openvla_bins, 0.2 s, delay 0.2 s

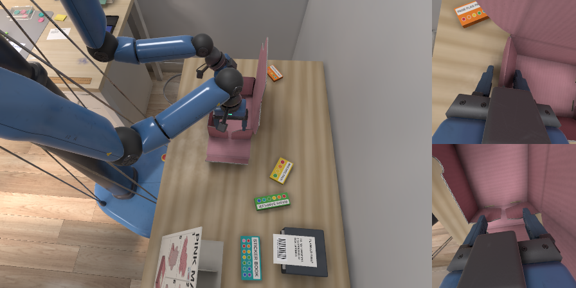R 51 -64 887, 7 45 89, 99 5 -10, 80. L 86 -236 1019, 59 42 69, -11 89 -44, 46. Base. Camera 1591, -5 -45 -89

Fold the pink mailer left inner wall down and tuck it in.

128 128 128 128 128 128 217 128 128 128 128 128 128 0 128 128 128
